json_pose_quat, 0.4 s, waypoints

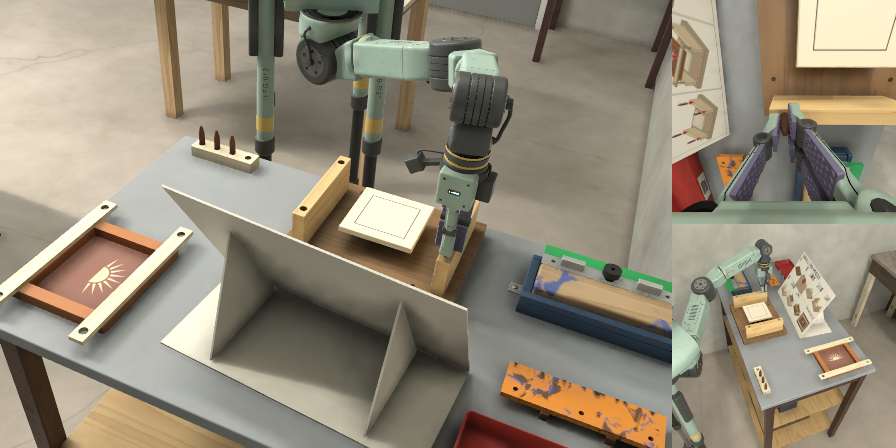R 844 138 122, 1 1 -100, -88 48 -1, 9. Base. Camera 1633 -150 792, -78 11 -62, 9 99 6
{"arm": {"position": [0.844, 0.138, 0.122], "rotation": [0.007, -0.510, 0.860, 0.000], "gripper": 0.009}, "base": [0.000, 0.000, 0.000]}

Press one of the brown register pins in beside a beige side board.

{"arm": {"position": [0.845, 0.138, 0.110], "rotation": [0.000, -0.512, 0.859, 0.004], "gripper": 0.000}, "base": [-0.001, 0.000, 0.000]}
